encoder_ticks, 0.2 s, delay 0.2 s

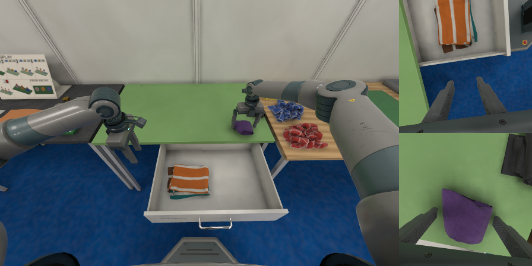R joints 86 24 -116 55 103 -66 24, 762 -266 826, 0 0 -100, 10 -100 0, 126. L joints 66 54 -67 128 80 -101 -18, 475 264 953, 1 0 -100, -100 -2 -1, 51. Torso joints 743. Base. Head 0 48. Camera 135 1 1466, 67 0 -75, 0 -100 0
3030,2326,733,2679,3222,1300,2316,126,2798,2657,1282,3506,2958,902,1840,51,743,0,0,2048,2049,2594

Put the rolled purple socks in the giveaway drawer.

3016,2320,737,2666,3218,1305,2308,126,2798,2657,1282,3506,2958,902,1840,51,743,0,0,2048,2049,2594
